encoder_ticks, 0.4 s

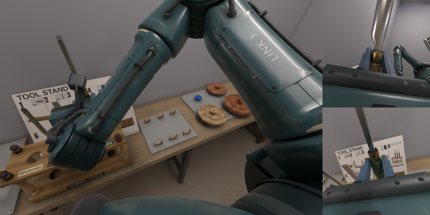R joints 119 -1 -116 120 38 -98 130, 464 32 290, 97 -1 -23, -1 -100 -1, 27. L joints 25 39 47 118 124 -76 -18, 336 342 506, 46 -83 32, -87 -48 1, 26. Torso joints 390. Base. Head -25 42. Camera 106 -35 525, 67 -31 -67, -42 -91 0
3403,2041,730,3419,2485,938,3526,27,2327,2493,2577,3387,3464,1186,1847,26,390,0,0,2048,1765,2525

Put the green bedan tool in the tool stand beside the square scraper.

3394,2030,714,3418,2476,936,3544,23,2327,2493,2577,3389,3464,1188,1848,0,390,0,0,2048,1765,2525
